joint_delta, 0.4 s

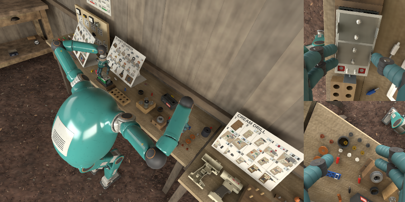R joints 106 137 -52 119 125 -107 -108, 278 -457 225, 0 0 -100, -58 81 1, 63, tips 0 -40 145, 12 39 147, -12 39 147. L joints 78 117 -38 132 -64 84 47, 350 344 98, -2 -2 -100, 100 6 -2, 49, tips 0 34 145, 12 -33 147, -12 -32 146. Torso joints 356. Base. Camera -310 -678 1075, 56 40 -73, 68 -73 11

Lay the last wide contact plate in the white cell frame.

R409323584450445525799501t500500500m500500500 L500498501500500501502512t500506500i500494500m500494500 B500500500
